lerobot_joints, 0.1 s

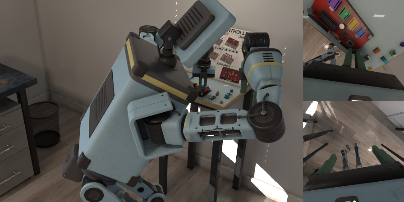R joints 135 31 -65 108 -67 115 -95, 411 -132 1102, 0 0 -100, 0 -100 0, 110. L joints -22 95 49 123 90 -84 115, 390 421 862, 0 0 -100, 98 -20 0, 11. Torso joints 353. Base. Camera -87 -1296 1757, 11 87 -48, 99 -12 0
{"right_j1.pos": 134.7, "right_j2.pos": 31.3, "right_j3.pos": -65.3, "right_j4.pos": 108.4, "right_j5.pos": -66.7, "right_j6.pos": 115.4, "right_j7.pos": -94.9, "right_grip.pos": 100, "left_j1.pos": -22.5, "left_j2.pos": 95.0, "left_j3.pos": 48.9, "left_j4.pos": 123.1, "left_j5.pos": 90.1, "left_j6.pos": -84.3, "left_j7.pos": 115.2, "left_grip.pos": 10, "t1.pos": 352.9, "forward.pos": 0.0, "left.pos": 0.0, "turn_left.pos": 0.0}

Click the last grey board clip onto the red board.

{"right_j1.pos": 134.7, "right_j2.pos": 31.3, "right_j3.pos": -65.3, "right_j4.pos": 108.4, "right_j5.pos": -66.7, "right_j6.pos": 115.4, "right_j7.pos": -94.9, "right_grip.pos": 100, "left_j1.pos": -22.8, "left_j2.pos": 95.0, "left_j3.pos": 48.6, "left_j4.pos": 123.0, "left_j5.pos": 89.8, "left_j6.pos": -83.9, "left_j7.pos": 115.2, "left_grip.pos": 5, "t1.pos": 352.9, "forward.pos": -0.1, "left.pos": 0.0, "turn_left.pos": 0.0}
